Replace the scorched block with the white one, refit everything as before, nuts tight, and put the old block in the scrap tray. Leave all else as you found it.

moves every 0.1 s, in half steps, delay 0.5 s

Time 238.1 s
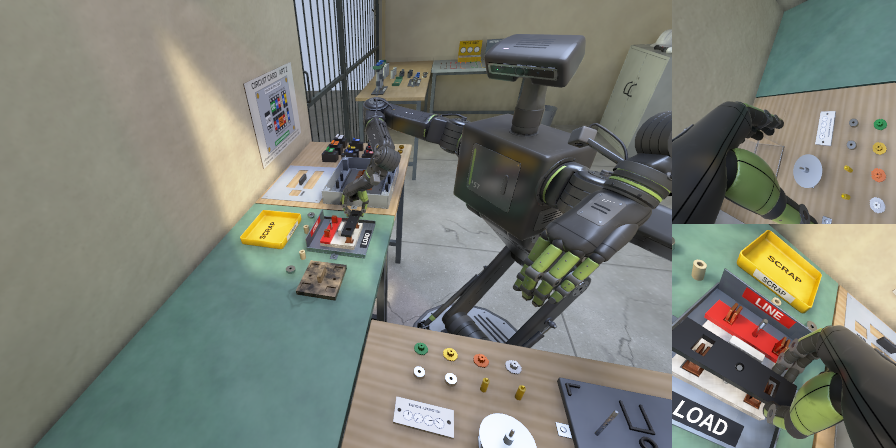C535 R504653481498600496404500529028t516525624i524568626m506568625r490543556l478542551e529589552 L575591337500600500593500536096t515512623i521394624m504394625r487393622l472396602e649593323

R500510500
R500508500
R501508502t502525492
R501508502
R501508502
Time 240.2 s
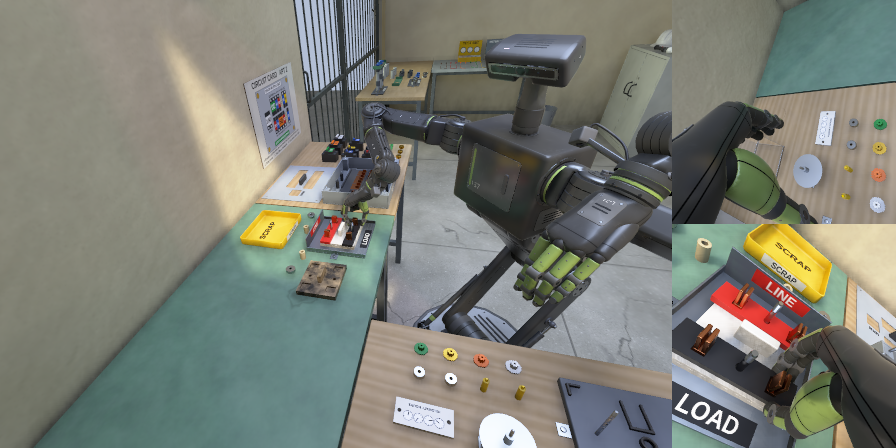C535 R504663481498600496404499529028t516525624i524568626m506568625r490543556l478542551e528594550 L575591337500600500593500536096t515512623i521394624m504394625r487393622l472396602e649593323

R501466502t500494500i500506499r500499504l500499503e505478504
R501452502t500497500m500503500r500497505l501498506e508474505
R501442502500498500500i499500500r500499506l500500504
R498428501502482499500l500499502
R494414501502466499500r500501503l500500502
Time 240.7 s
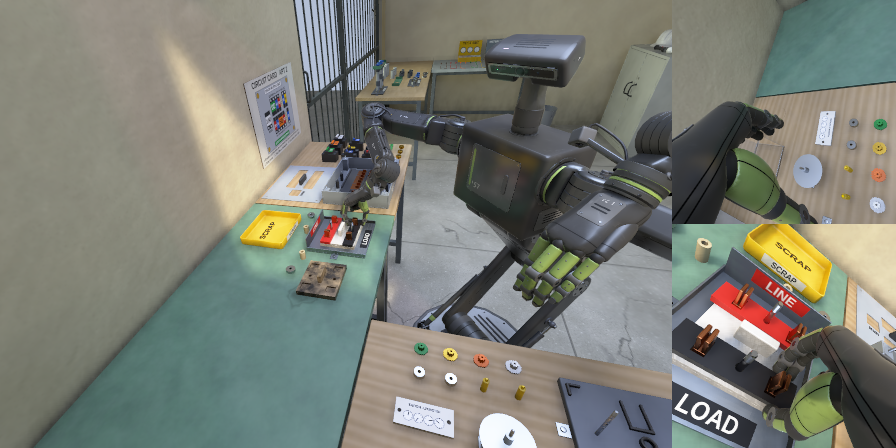C535 R504662481498600496404500529035t516521625i524571626m507571625r490543556l478542551e528594550 L575591337500600500593500536096t515512623i521394624m504394625r487393622l472396602e649593323

R490404504501460502500t499501500r500500502
R483400503501460502500r500500502
R472402503502460499500l500500502
R459408502502458499500r500499501e521484515
R443420502501458502500
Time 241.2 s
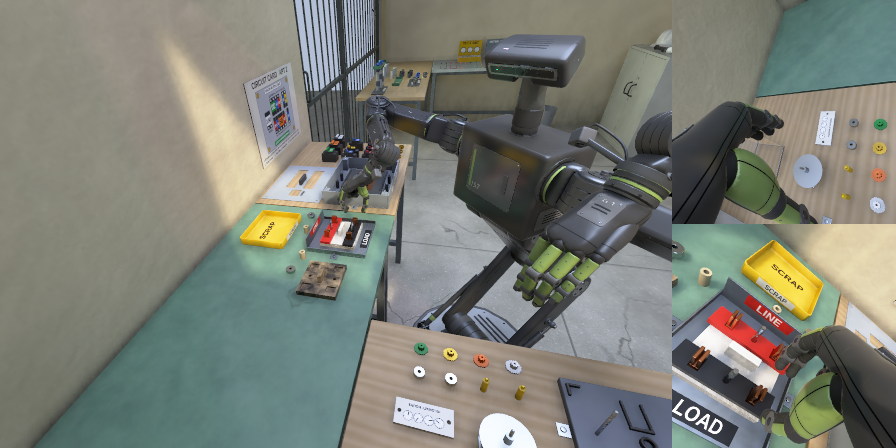C535 R504646481499600496402500520044t516517625i524576625m507576625r490541563l478540556e531588554 L575591336500600500593500536096t515512623i521394624m504394625r487393622l472396602e649593323

R428436505501460502500l501499501
R414466506503460501500
R406498504503458501500
R411532504501458502500
R422558503502460503500
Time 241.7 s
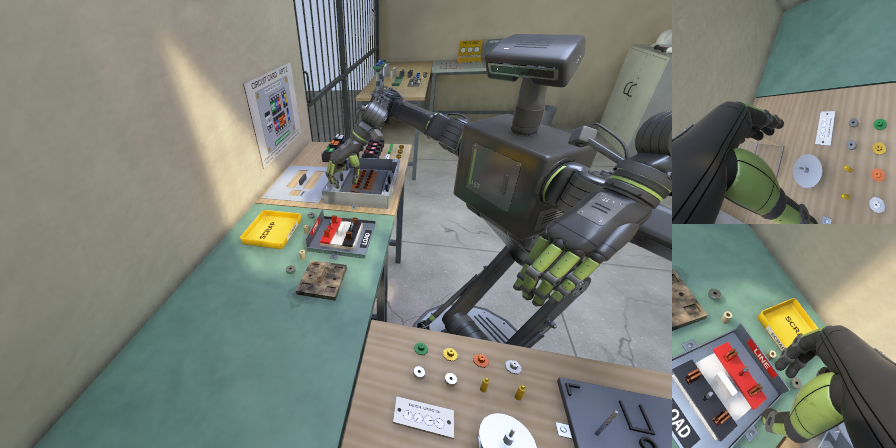C535 R496620482501600497402500481043t515518625i523576625m507576625r490540566l478540559e540584562 L575591337500600500593500536096t515512623i521394624m504394625r487393622l472396602e649593323

R438578506502460503500e478520483
R451590504501458502500e482520485
R464596503501460502500
R473600502501460502500
R482600502501458502500
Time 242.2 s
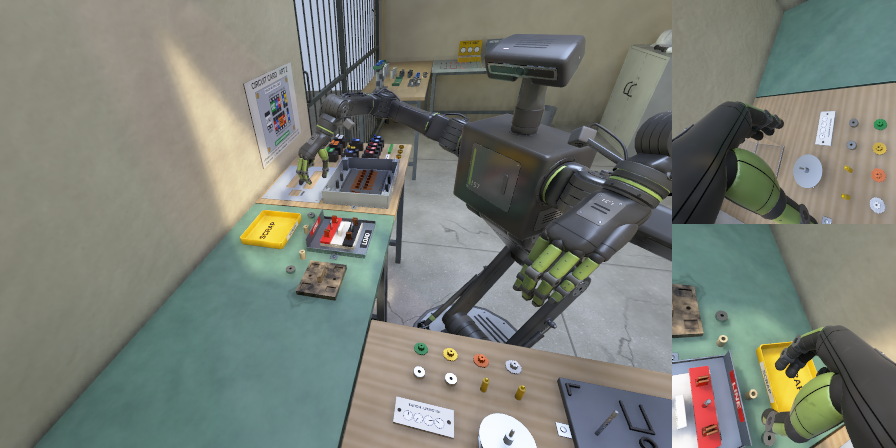C535 R472618482502600498417500445043t515518625i523576625m507576625r490540566l479539560e536584558 L575591337500600500593500536096t515512623i521394624m504394625r487393622l472396602e649593323

R489596502502458503500
R495578503502460503500
R499556503501462502500
R503528501499476503500
R503508501
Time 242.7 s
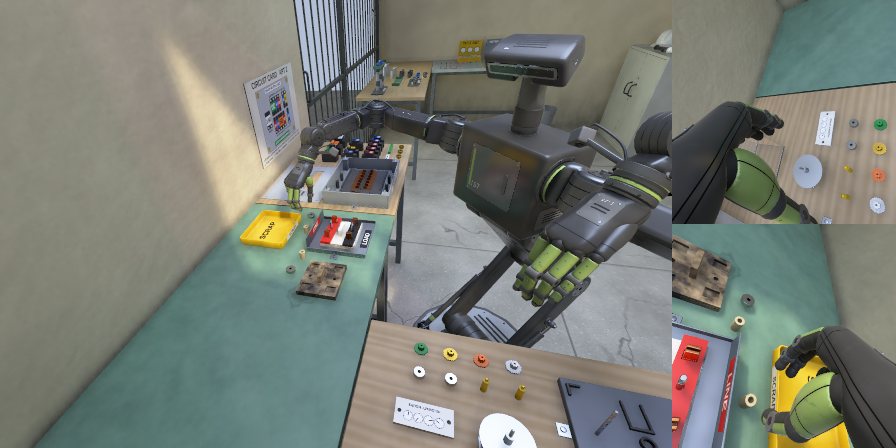C535 R460643483502600499444500417043t515518625i523576625m507576625r490540566l479539560e530591553 L575591337500600500593500536096t515512623i521394624m504394625r487393622l472396602e649593323

hold
hold
R503510501t500505500i500495500m500495500
R506522501
R506526501t500505500i500495500m500495500
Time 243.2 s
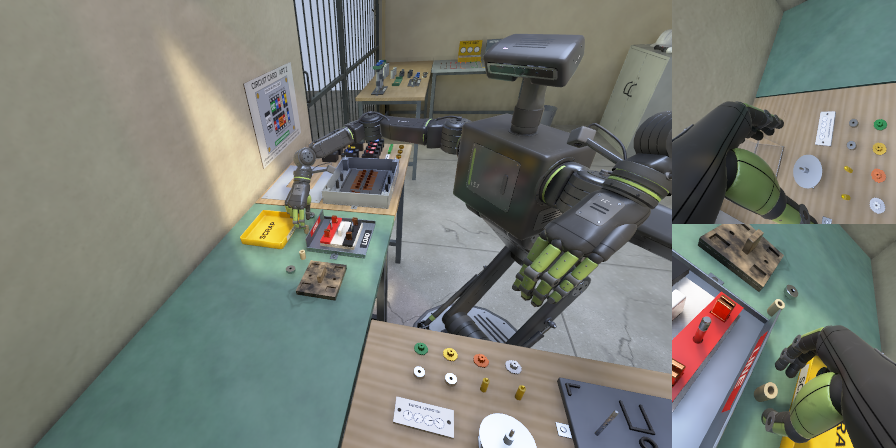C535 R459659483500600500471500404043t515518625i523576625m507576625r490540566l479539560e525600547 L575591337500600500593500536096t515512623i521394624m504394625r487393622l472396602e649593323

R503524501500500500500t500501500i500499500m499500500
R503514501t501507498i500497499m500497499l500500499
Rt500503500i500497500m500498500l500501500
Rt501508498i500496499m500496499r500501499l500500499
Rt501515496i499492498m500493498r500500497l500500498
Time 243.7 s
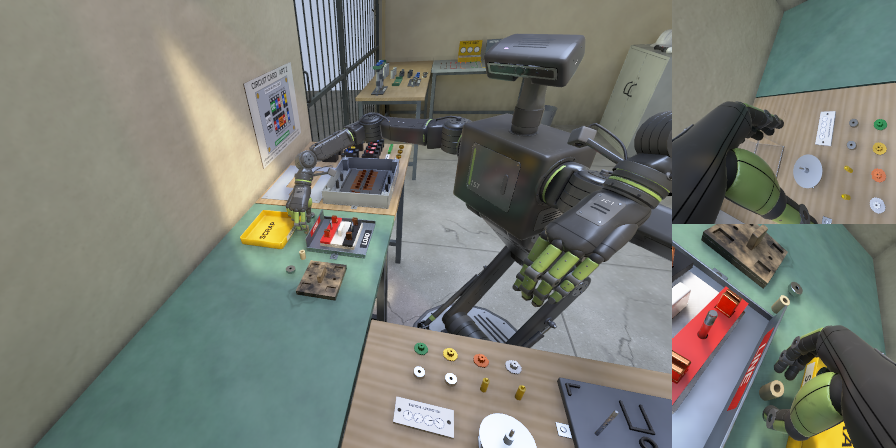C535 R460663483500600500471500404035t515522625i523572625m507571625r490540566l479539560e525602547 L575591337500600500593500536096t515512623i521394624m504394625r487393622l472396602e649593323

Rt500503500i500499500m500498500r499500500l500499500
Rt499494502i500502501m500502501r500500501l500500501
Rt499492502m500503501
Rt500501500i500499500m500498500r500501500l500501500
Rt501510498i500495499m500494499r500500497l501500497
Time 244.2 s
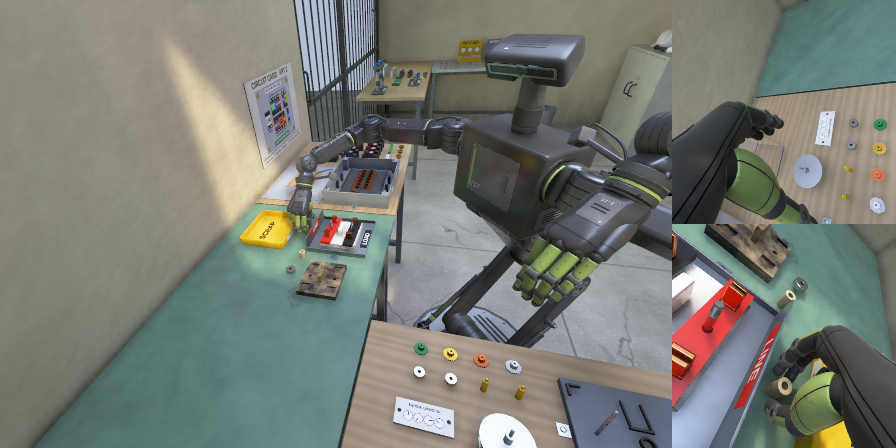C535 R460666483500600500471500404024t516529623i523568625m506568624r490540565l479539559e525603547 L575591337500600500593500536096t515512623i521394624m504394625r487393622l472396602e649593323

Rt500504500i500496500m500496500r500500501l501500500
Rt500502501i501497501m500497501r500500501l500500501
Rt499495501i500498501m500502501
Ri500496500
Ri500494500
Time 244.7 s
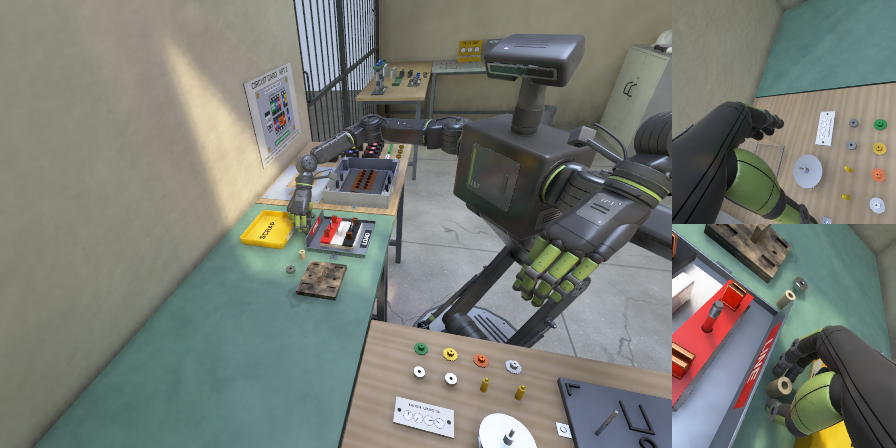C535 R460666483500600500471500404022t515529624i523567625m506566625r490540565l479539559e525603547 L575591337500600500593500536096t515512623i521394624m504394625r487393622l472396602e649593323

Ri500494500
Ri500495500
Ri500494499
Rt501504499i500498499m500498499
Rt501509498i499497499m500496499r500500498l501500498
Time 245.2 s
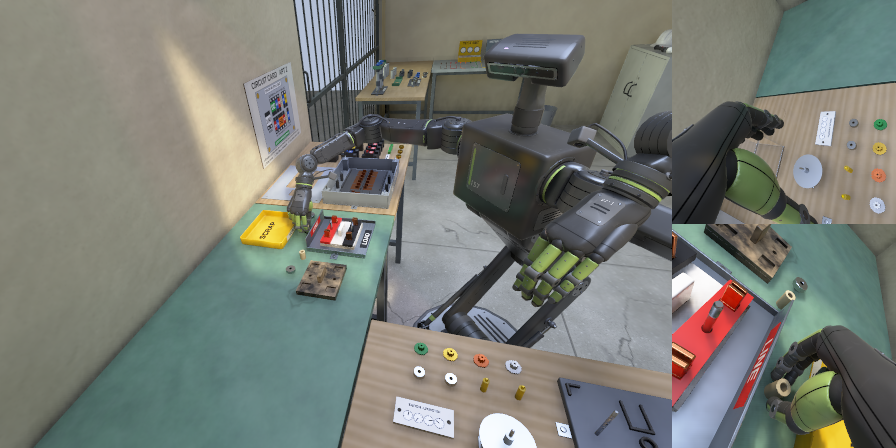C535 R460665483500600500471500404018t515530624i523561625m506565625r490540566l478539560e525603547 L575591337500600500593500536096t515512623i521394624m504394625r487393622l472396602e649593323

Rt501508498i499499499m500497499r500500497
R500488500t501506499i499497499l501500497e500488500
R500468500i499495498m500499500r500500497
R503450501i499494498r500500497l500500498
R504442502l500500498
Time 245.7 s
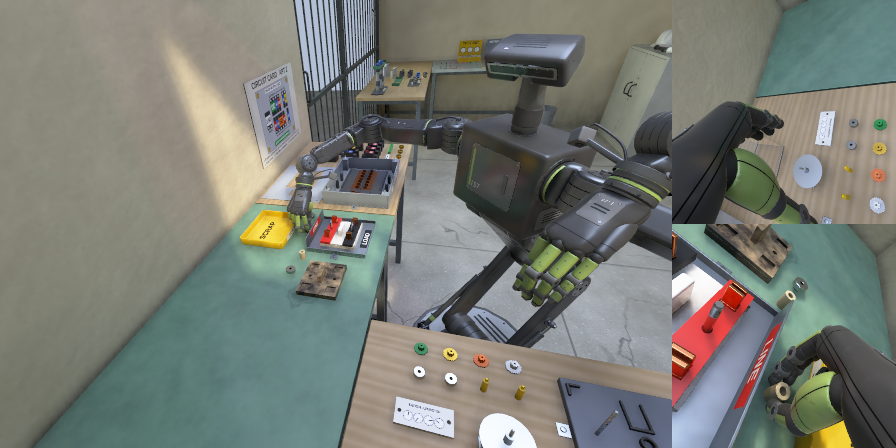C535 R460665483500600500471500404017t515529624i524556626m506564625r490540566l478539560e525603547 L575591337500600500593500536096t515512623i521394624m504394625r487393622l472396602e649593323

R506442499500516500500t501505499m500499500r500500497l500500498
R516452495500542500500t502506499l500501498e520464525
R525460491500560500500r500501498l500501498e530458533
R533468489499566498500t502508498i499493498m500499499r500501498l500501498
R538474489499564498500t502509498m500498499l500501498
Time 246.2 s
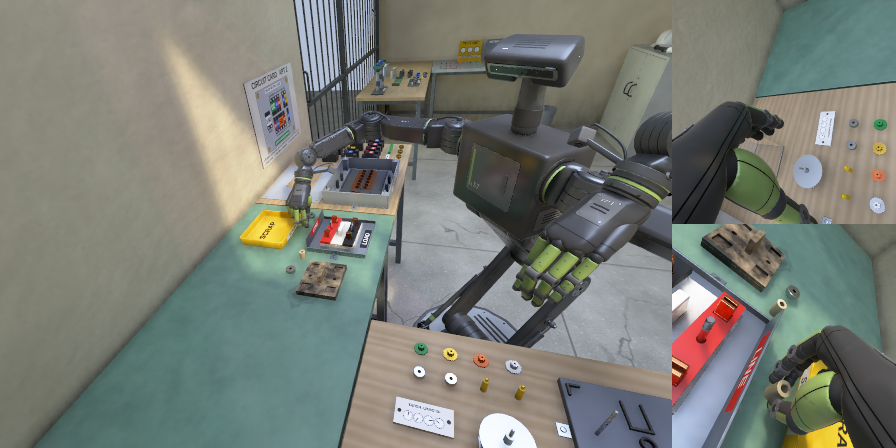C535 R460658483500600500471500404013t514531624i524557626m506561624r490540561l479539556e526600548 L575591337500600500593500536096t515512623i521394624m504394625r487393622l472396602e649593323

R538478486499564498500t502511497i498491497m500497499r499501498
R540482485499566498500t502511497e501500502
R543484485498570501500t502512497i497490497m500496499l500501499e493502493
R546484483498576501500r500501499e481494477
R548488482500580500500t503512497e467486457
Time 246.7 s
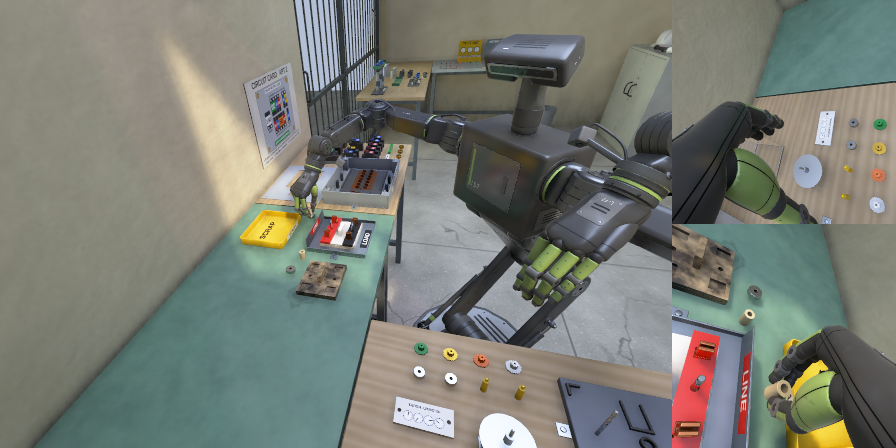C535 R466647481500600501431501427012t515532624i525557626m506561624r490541558l479540553e531591554 L575591337500600500593500536096t515512623i521394624m504394625r487393622l472396602e649593323

R543498485499584498500e458484444
R533510489499576498500e458486436
R519514493502544499500
R506512499502514499500
R501508502t503510497i498491496m500498499
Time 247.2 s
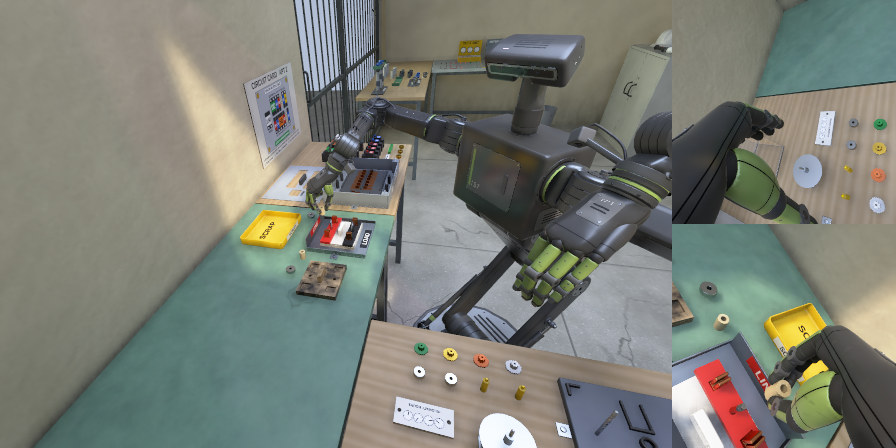C535 R477643477500600500401500485011t514532624i524556626m506560624r490542556l478542551e531590554 L575591337500600500593500536096t515512623i521394624m504394625r487393622l472396602e649593323

R502506503t502508498i498492497m500499500r500501499
hold
hold
hold
hold
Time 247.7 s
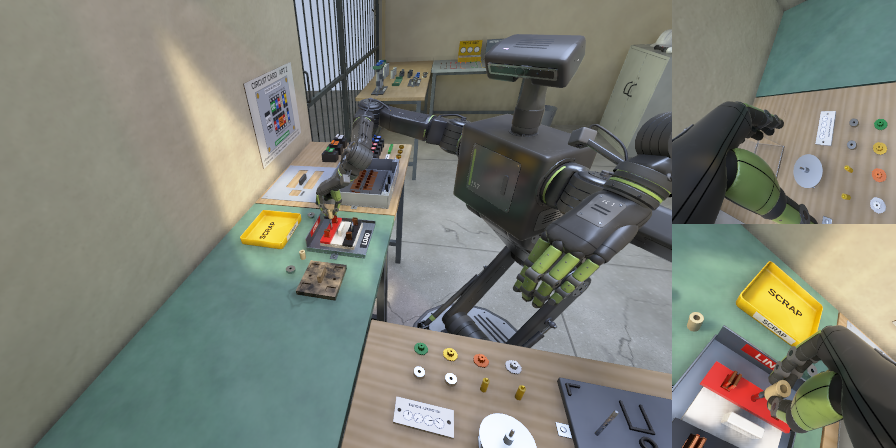C535 R483646474500600500404500528011t515532624i524557626m506560624r490542556l478542551e523587543 L575592336500600500593500536096t515512623i521394624m504394625r487393622l472396602e649593323

hold
R498500501499500503500
R497502499
R497504499500500504500
R498504501500500504500
R501506502499500503500
R501508502
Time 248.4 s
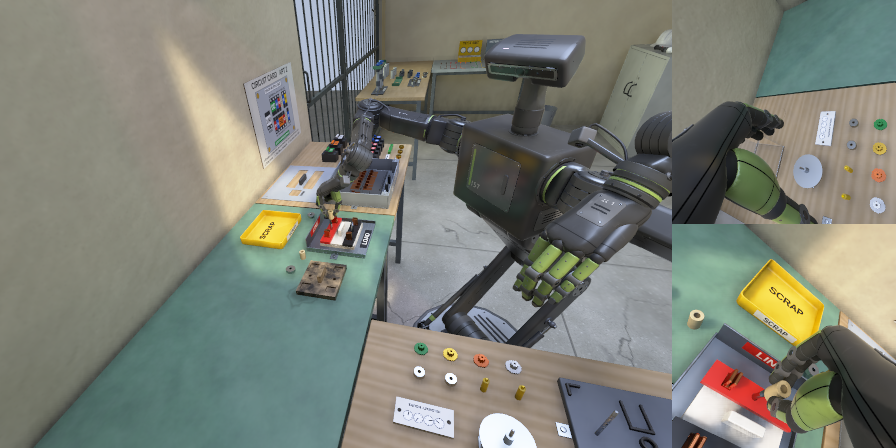C535 R483646475500600500404500528012t515532624i524557626m506560625r490543556l478542551e523588542 L575591337500600500593500536096t515512623i521394624m504394625r487393622l472396602e649593323

R501508502
R501508502
R501508502
R501508502
R501508502
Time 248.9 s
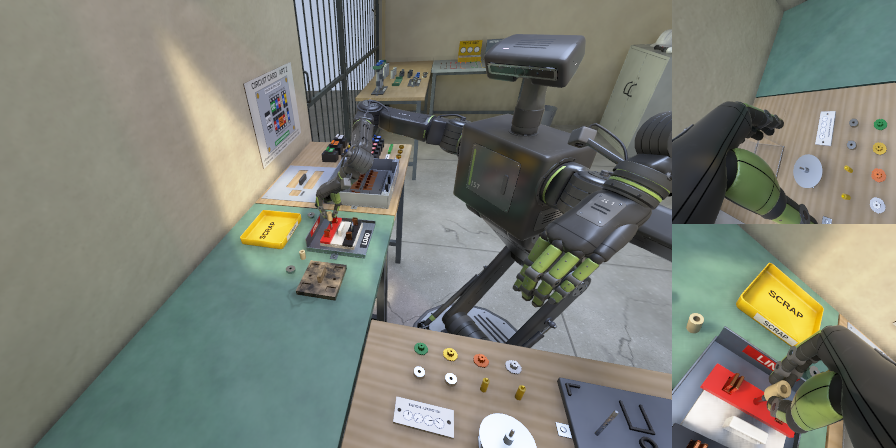C535 R482648474497600500404497528012t515532624i524557626m506560625r490543556l478542551e523588542 L575591337500600500593500536096t515512623i521394624m504394625r487393622l472396602e649593323

R501508502
R501510502t503509497
R501510502
R501508502
R501508502
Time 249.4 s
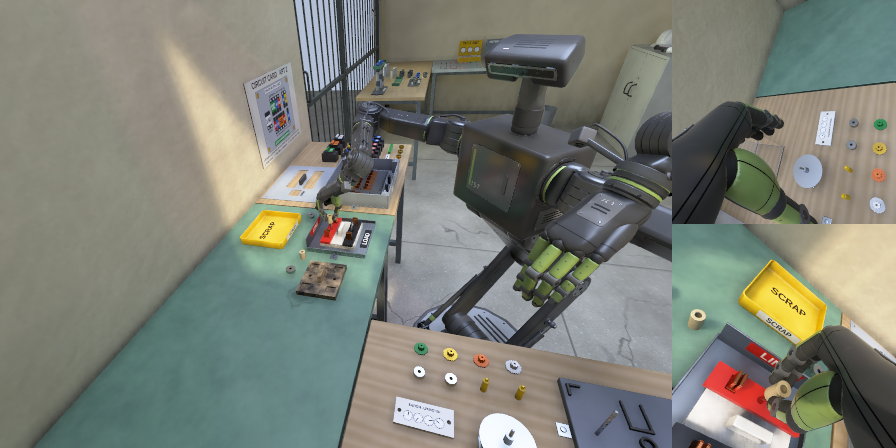C535 R482650474497600500404497528012t514532624i524556626m506560625r490543556l478542551e522590542 L575591337500600500593500536096t515512623i521394624m504394625r487393622l472396602e649593323

R503508501
R501508502
R501508502
R501508502
R501508502
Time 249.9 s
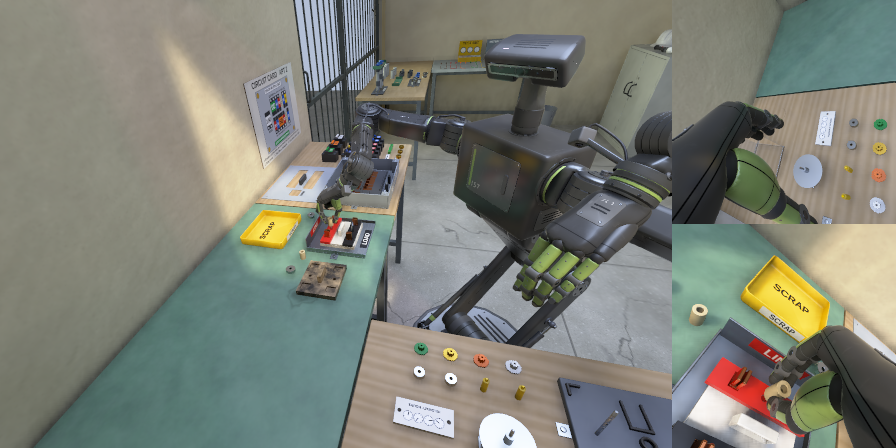C535 R482653474497600500404497528012t515531624i524556626m506560625r490543556l478542551e522591542 L575591337500600500593500536096t515512623i521394624m504394625r487393622l472396602e649593323

R501508502
R501508502
R501508502
hold
hold
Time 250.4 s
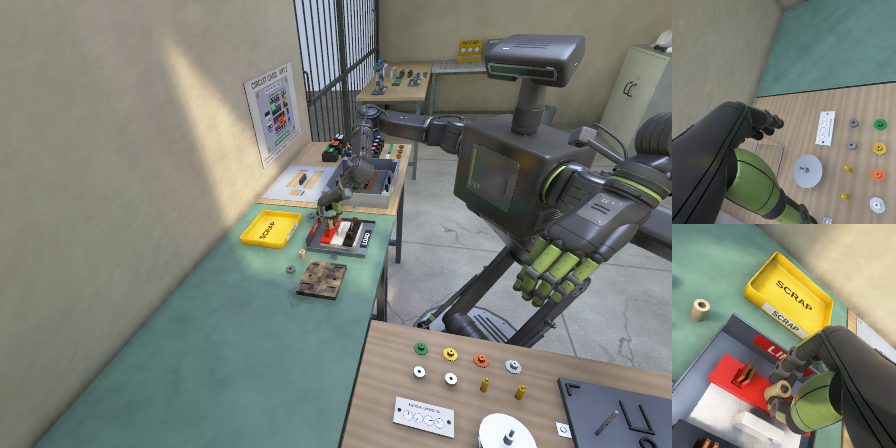C535 R482656474497600500404497528012t515532624i524557626m506560625r490543556l478542551e522592541 L575591337500600500593500536096t515512623i521394624m504394625r487393622l472396602e649593323

Rt502507498i499494498
R501500502t500502500i500498500m500499500
R501498502t500499500i500501500m500501500
R501496502t500497500i500504500m500504500
R501484502t500495500i500507499m500506500r500500501
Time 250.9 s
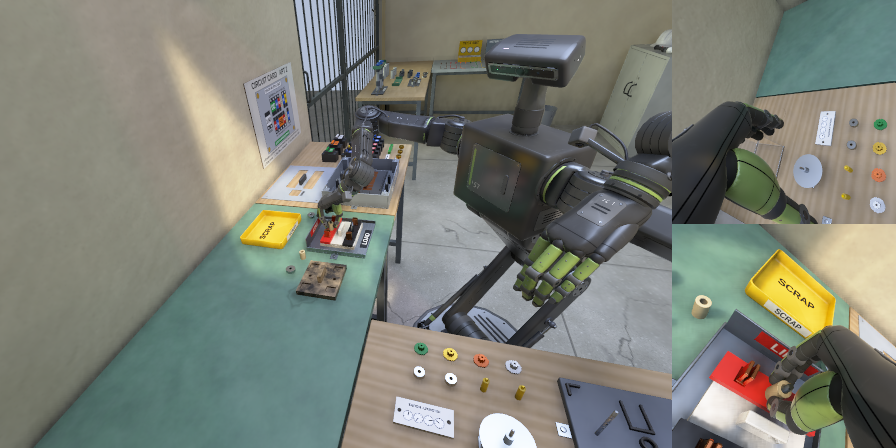C535 R482658474496600500404496528012t515531624i524556626m506560625r490543556l478542551e522593541 L575591337500600500593500536096t515512623i521394624m504394625r487393622l472396602e649593323

R501470502t501492500i500513499m500507500r500499502l500500503
R502456503t500496500i500509499r500498506l501498505e505478504
R499450498500498500500t500499500i500505500r500499504l501497505e504476502
R478458476500492500500r500498506l501498505e493476481
R458472451501484497500r500499505l500500503
R442488432501480497500r500499505l500500502
R436504427499480498500m500500501r500500502l500500502
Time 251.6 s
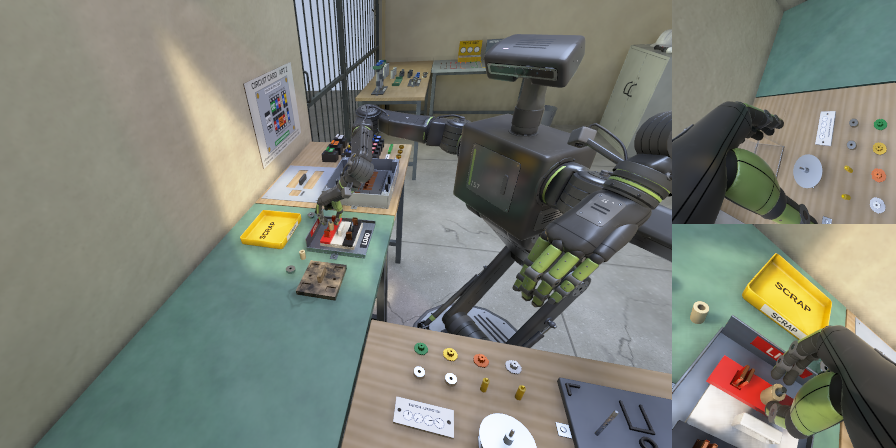C535 R482654474497600500404497528027t515525624i524566625m507566625r490543557l478542552e522592541 L575591337500600500593500536096t515512623i521394624m504394625r487393622l472396602e649593323

R436516427499480498500r500500501
R439524432499482498500
R454528448500482500500
R470530467500482500500e491514470
R487520487498488501500e496506486
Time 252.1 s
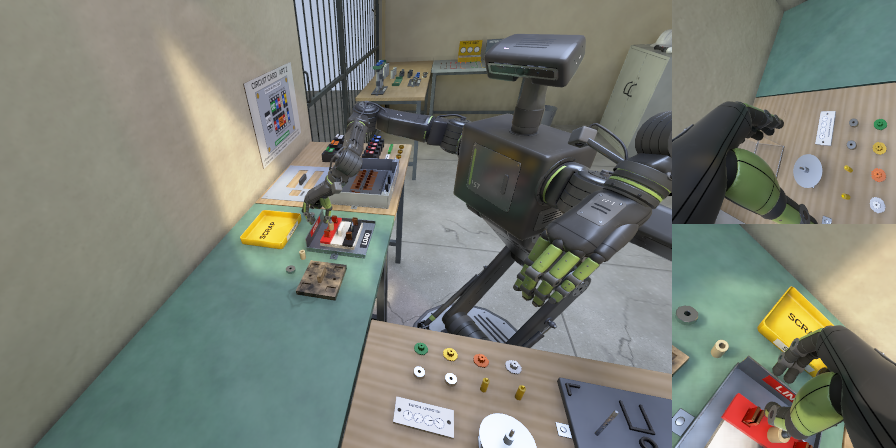C535 R472646462498600500401498517028t515525624i524569625m507568625r490540565l478540558e519587534 L575591337500600500593500536096t515512623i521394624m504394625r487393622l472396602e649593323

hold
R502498503
hold
R501500502
R501512502
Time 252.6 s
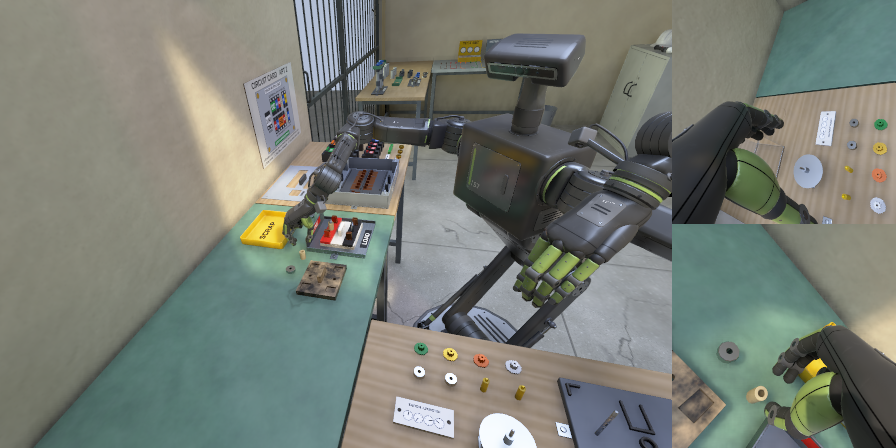C535 R459653448501600500400501500028t515525624i524569625m507568626r490540566l478539560e513591519 L575591336500600500593500536096t515512623i521394624m504394625r487393622l472396602e649593323

R501524502
R502536503
R502542503
R502540503
R502530503500500500500
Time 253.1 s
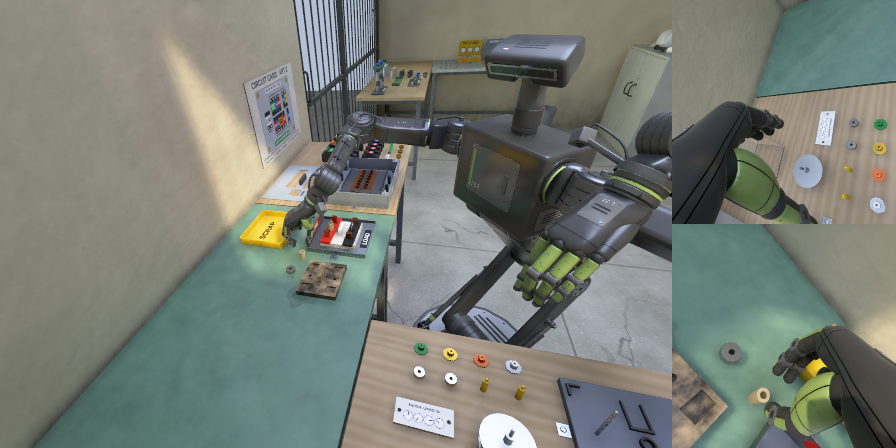C535 R459654447500600500400500499028t515525624i524569625m507568626r490540566l478539560e513591519 L575591336500600500593500536096t515512623i521394624m504394625r487393622l472396602e649593323

R502514503
R501502502
hold
hold
Rt500504500i500495500m500494500
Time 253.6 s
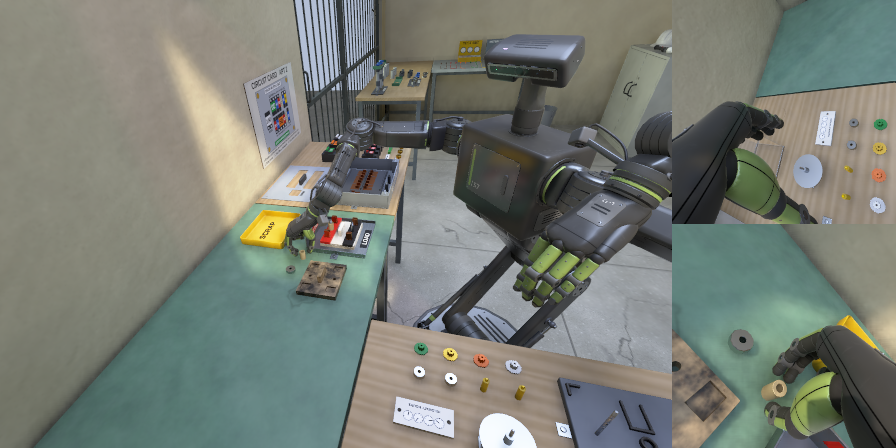C535 R459663448500600500400500499028t515525624i524569625m507568626r490540566l478539560e513596518 L575591336500600500593500536096t515512623i521394624m504394625r487393622l472396602e649593323

hold
Ri500494500m500494500
Rt500504501i500494500m500494500
Ri500494500m500494500
Rt500504500i500494500m500494500
Rt500501499i500494499m500499499
Rt500504499i499498500m500498499
